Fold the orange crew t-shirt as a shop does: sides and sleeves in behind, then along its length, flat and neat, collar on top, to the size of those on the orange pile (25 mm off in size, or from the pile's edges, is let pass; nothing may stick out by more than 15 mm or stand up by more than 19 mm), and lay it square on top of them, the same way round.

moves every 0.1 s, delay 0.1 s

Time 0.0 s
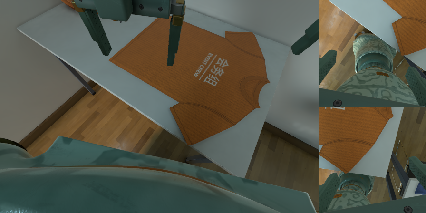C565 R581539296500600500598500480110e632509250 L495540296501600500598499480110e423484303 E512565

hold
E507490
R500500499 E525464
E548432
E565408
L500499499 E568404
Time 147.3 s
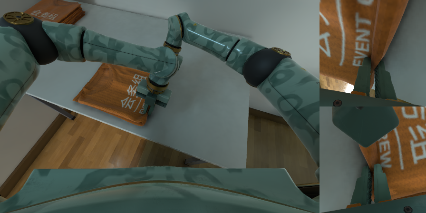C563 R505611341471589465407482532006e570556307 L493612303473592474593518467008e439540309 E500563

R501494501500501498500 L497488500499500499500
R500490501 L497485500
R498487501 L498485500
R498486500 L498486501
R497486501 L497486500
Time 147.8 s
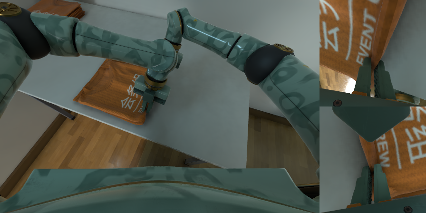C563 R504607341472590465407484533006e570553308 L492606303474593473593517467007e437535309 E500563

R496485502 L495485501
R494483502 L493483502
R493482503500501500500 L492482504
R492483503 L492483503500501500500
R492482503 L492483503
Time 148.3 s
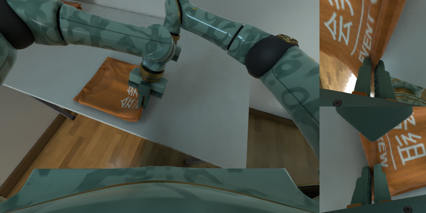C563 R502599342472589465407484534006e567548309 L488598305474593473593517467007e433528309 E500563

R493482503500501500500 L492483503
R493483503 L491483504
R492483503 L492483504500501501500
R492483503500501500500 L492483503e492491497
R493482503 L492482503500501500500
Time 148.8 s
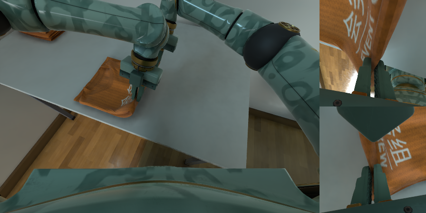C563 R498590344471589466408484535006e562542310 L484589307473593474592517466007e429521307 E500563

R493482503 L491482503
R493482503 L491483503
R493483503501501500500 L492483503
R493484503 L493484503499501501500
R496489501 L495489502
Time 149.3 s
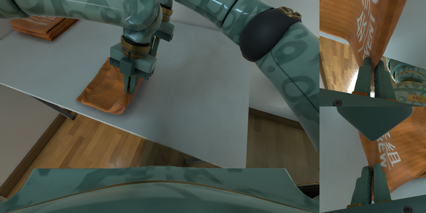C563 R494581346471590467408484536006e557536310 L480580308473593474592517465007e425516305 E500563

R498495500
L500500499500500500500
hold
hold
hold
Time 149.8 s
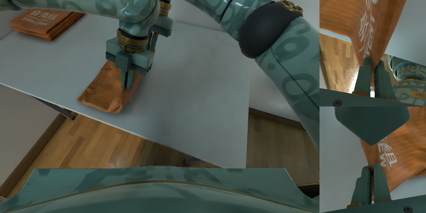C563 R493579346471590467408483536006e557536310 L479579309473593474592517464007e425515305 E500563

hold
R496491502500502501500 L495491502501501501500
R492483504500503502500 L490483504501503501500
R490479504500503502500 L487480505501504501500
R491480504500503501500 L487481505500503501500
R492481504500504501500 L487481506500503501500
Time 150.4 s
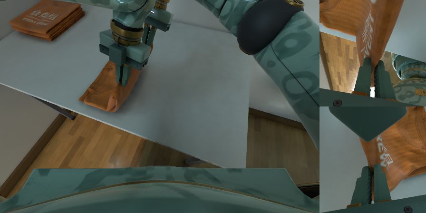C563 R490573348468589467410482539006e552531310 L475573311471593476590518461007e422510303 E500563

R492481504501504501500 L488482506500503501500
R495482505502505502500 L489483508501505503500
R498482506503506504500 L491483509502506504500
R500484506502506505500 L492483510503507505500
R500484505502506505500 L492483510503506505500e506480493
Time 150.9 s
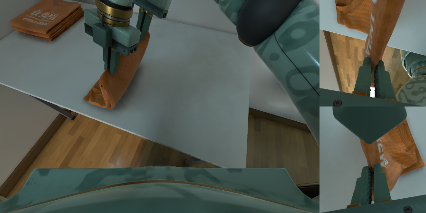C563 R487564351462588473414477546006e553528309 L469564315466592480586522454007e422503300 E500563

R499483505503507505500 L492484510503506505500e508476491
R500483506503507505500 L493483509503506504500e509476490
R501484506503507505500 L493483510503507504500e506481491
R500484506503507504500 L492483510503507505500e505486493
R499483505503506504500 L492483510503507505500e503489494
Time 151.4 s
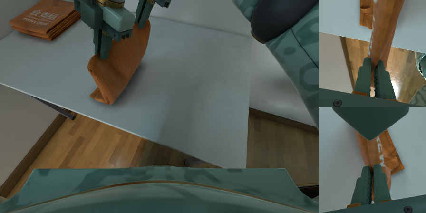C563 R487556354452586482423468555006e559527310 L465555320457590489578531446007e425492295 E500563

R499483505503506504500 L492483510503506504500e503491495
R500483505503507504500 L492484511503506504500
R500483505503507504500 L492484511503507504500
R499483505504507504500 L493484510503507504500
R499483505504506504500 L493483510504506504500
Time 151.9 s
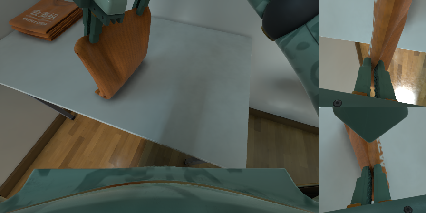C563 R487547357445583492432460561006e564526310 L461547326450586499569540439007e425488293 E500563

R499484504504506504500 L493483510504506504500e503488492
R499483504504507504500 L492483511504507504500e501489492
R499483504504507504500 L493483511504507504500
R499484504504506504500 L493484511504506504500
R501488505504507504500e506504501 L495488511504507504500
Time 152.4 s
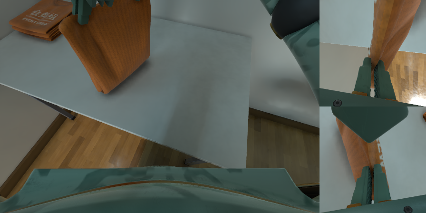C563 R486539359439579504442451565006e567525310 L457538332445582511558548435007e425484290 E500563

R504492504504507503500e509508500 L498492511504507503500
R505494504504507503500 L499495511504507503500e499500500
R505495504503507503500 L499495512504507503500e500499499
R505495503503507503500 L499494511504508503500e498501500
R505495503504508502500 L499494512503508502500e496504502
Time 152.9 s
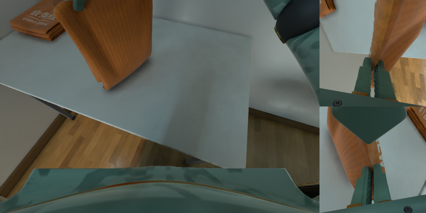C563 R488536362436575517453445569006e572529310 L456535338442578524547556432007e425485290 E500563

R504494503504508502500 L499495512504507502500e495506503
R504494503504507502500 L499495511504507502500
R504495504504507502500 L499495511504507502500
R504494504504507502500 L499494512504507502500
R504494503504507502500 L500494512504508502500
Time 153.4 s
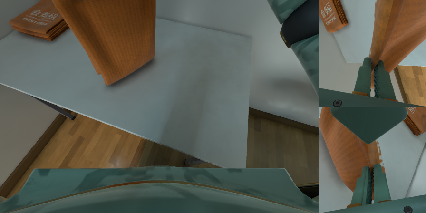C563 R490533364437571531465438570006e576531310 L455532345444574536536561430007e422488292 E500563

R504494502504507502500 L500495512504508502500
R504494502504507502500 L500495512504508502500
R504494503504508502500 L500495512504507502500
R504494503504508502500 L500495512505507502500
R503495503505507502500 L500495512505507501500
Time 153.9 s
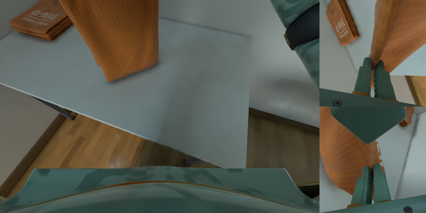C563 R492530366439566544476432570005e579532310 L455530351447570548525567430007e419493294 E500563

R503495503505507501500 L500495512505508501500
R503494502504507501500 L500495513504508501500
R503494502504507501500 L501494512504507501500
R503494503505507501500 L501494512505507501500
R503495503505507501500 L501495511505507501500
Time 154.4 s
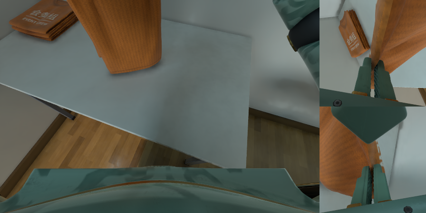C563 R494528368444561556486427567005e580532309 L455527358453565560515573433007e415499296 E500563

R503495502504507501500 L501496511504507501500e494516505
R503496502503506501500 L502497510504506501500
R503496502503506500500e503494499 L502497510504506501500
R503497502504506500500e504492499 L503496510504506500500
R503496501504506500500 L502496510504506500500
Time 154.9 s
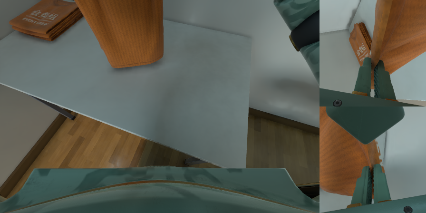C563 R495526369451557566494422563005e581530309 L456526364459559569506577437007e413506298 E500563

R503496502504506501500e504492499 L503497510504506500500
R503496502504506501500e503490499 L503496511504507500500
R503496502504506500500e502490499 L503496511504507500500e496515503
R503496501504506500500e501491499 L502496510504506500500e496517503
R502496502504506500500e500490499 L502497510504506500500
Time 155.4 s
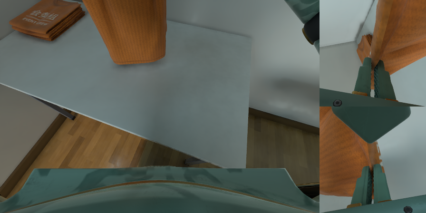C563 R497525371458552574501418557005e583526309 L457524370468555577499581442007e411513299 E500563

R503496502504506500500e500489499 L503496510504506500500
R502496502504506500500e499489499 L503496510504506500500
R503496502504506500500e499489499 L503496510505506500500
R502496502503506499500e497489499 L503496510505506500500
R502496502503506499500e497490499 L503497509504506499500
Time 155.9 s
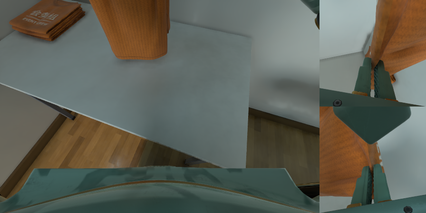C563 R498523372467547582507415552005e582520308 L459523376476549584494585448007e410517300 E500563

R501497501502504500500 L501497506
hold
R501499499
hold
hold
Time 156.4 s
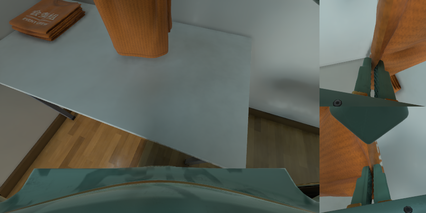C563 R499522373470545584509414549005e582519308 L459522378480547586492586450007e409518299 E500563

hold
hold
L500499498
hold
hold
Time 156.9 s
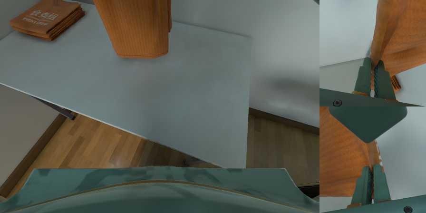C563 R499522373470545584509414549005e582519308 L459522378480547586492586450007e409518299 E500563

hold
hold
R500499499
hold
E503497
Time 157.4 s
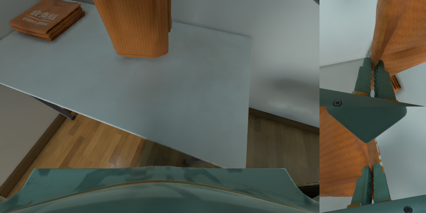C563 R499522373470545584509414549005e582519308 L459522378480547586492586450007e409518299 E500563

E516479
E537449
E559420
E570404
E565411
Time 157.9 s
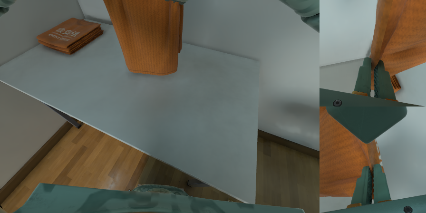C551 R520526369484545588516414548005e592522292 L481526380493547588485586452007e420522310 E509551

E545439
hold
hold
hold
hold
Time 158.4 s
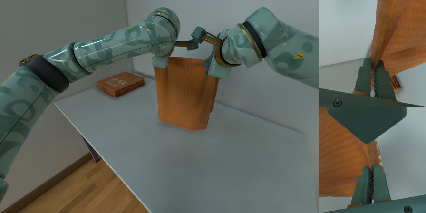C536 R546531360501545589525414544005e602528270 L511531379510547587476586456007e437527322 E520536

hold
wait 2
L500498499501501500500e504516503
L501498499e512534506
Le519542506
Le523543503
